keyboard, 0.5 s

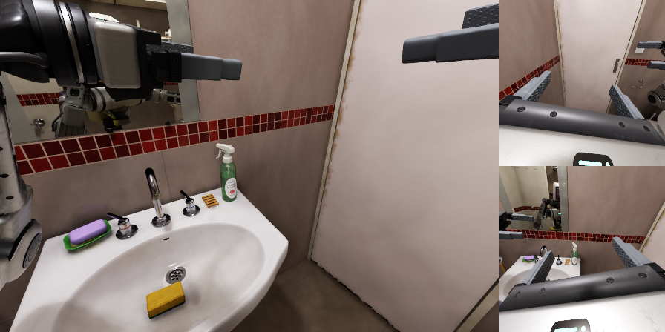R 206 -31 243, -50 7 87, 82 -28 49, 110. L -59 -8 297, 76 7 64, 62 18 -76, 110. Base. Head 7 26. Camera 1302, 0 44 90, 100 0 0

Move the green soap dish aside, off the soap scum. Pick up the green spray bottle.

B 87 11 14.4
